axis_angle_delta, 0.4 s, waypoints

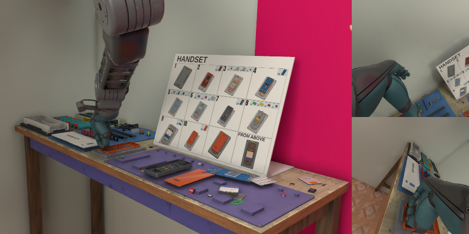R 207 -116 14, 15 0 -99, 26 96 4, 0, tips 17 37 107, 19 52 108, 7 44 67, -10 42 61. L 340 -21 445, 0 0 -100, -100 0 0, 96, tips 15 12 123, 21 -106 124, 4 -106 125, -13 -107 122. Base. Camera -343 -997 296, 68 71 -18, 73 -69 2

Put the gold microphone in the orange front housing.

right position: 0.0 -0.1 -0.3; thumb: 0.1 0.3 -0.2; index: 0.0 -0.3 -0.2; middle: 0.0 0.0 0.0; ring: 0.0 0.0 -0.1
left position: 0.0 0.0 0.0
base: 0.0 0.0 0.0
